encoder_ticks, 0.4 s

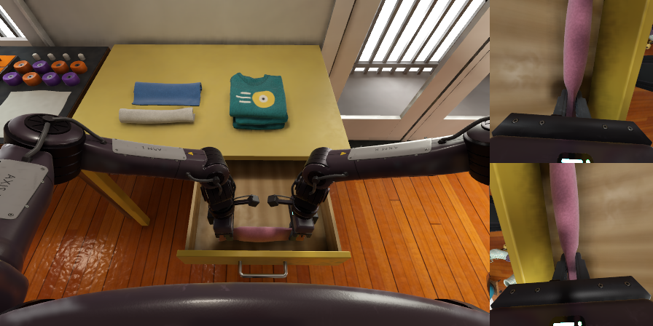R joints 78 34 -124 96 -52 1 62, 345 -146 701, -24 10 -96, 97 0 -24, 14. L joints 73 20 -117 89 -56 -1 70, 345 46 701, -24 -11 -97, -97 0 24, 14. Torso joints 722. Base. Head 0 56. Camera 127 -1 1420, 55 0 -83, 0 -100 0
2937,2429,638,3141,1456,2060,2749,14,2879,2271,721,3064,1406,2041,2839,14,722,0,0,2048,2048,2686

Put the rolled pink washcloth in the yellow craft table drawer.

2914,2406,637,3091,1457,2090,2731,9,2860,2254,717,3015,1408,2068,2816,10,722,0,0,2048,2048,2686
